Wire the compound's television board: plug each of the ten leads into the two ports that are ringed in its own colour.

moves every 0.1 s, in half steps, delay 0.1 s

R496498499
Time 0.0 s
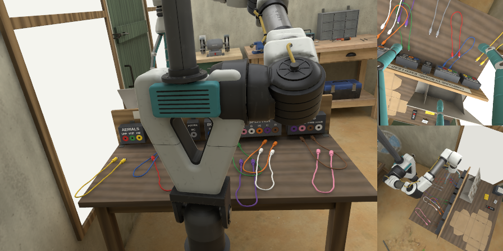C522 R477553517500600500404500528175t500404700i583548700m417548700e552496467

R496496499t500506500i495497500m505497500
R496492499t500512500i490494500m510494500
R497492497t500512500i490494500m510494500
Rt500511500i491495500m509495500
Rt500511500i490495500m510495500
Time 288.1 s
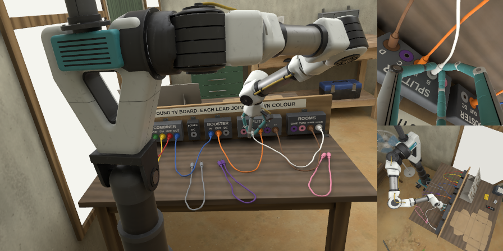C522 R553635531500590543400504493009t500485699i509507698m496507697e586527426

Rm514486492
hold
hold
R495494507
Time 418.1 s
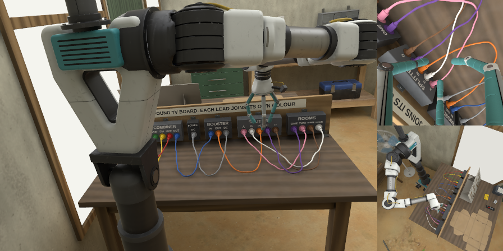C522 R561613511502599515407507464059t500464699i531518700m469518700e591525413

R491448439
R491462456
hold
R495488485
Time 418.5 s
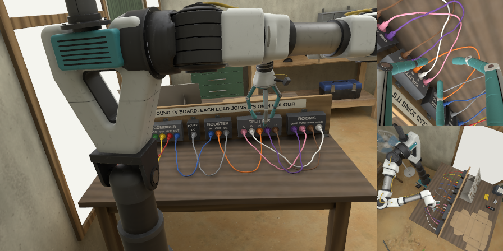C522 R560605501502599515407507464059t500464699i531518700m469518700e593522406

hold
R497496497
hold
hold
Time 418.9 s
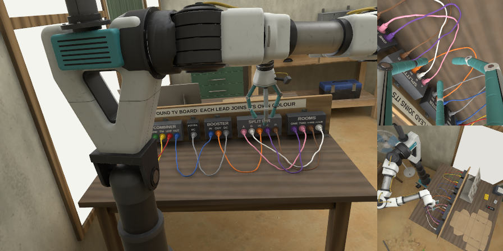C522 R559604500502599514407507464059t500464699i531518700m469518700e593522406

hold
hold
hold
hold
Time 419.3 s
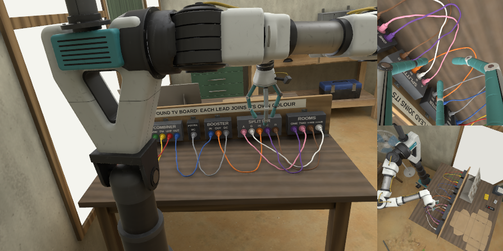C522 R560604500502599514407507464059t500464699i531518700m469518700e593522406

hold
hold
hold
hold
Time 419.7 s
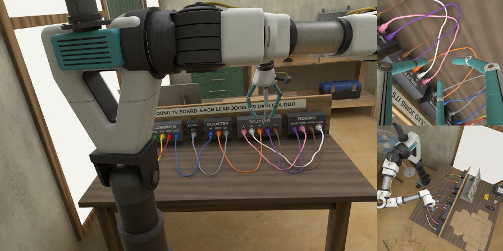C522 R560604500502599514407507464059t500464699i531518700m469518700e593522406

done
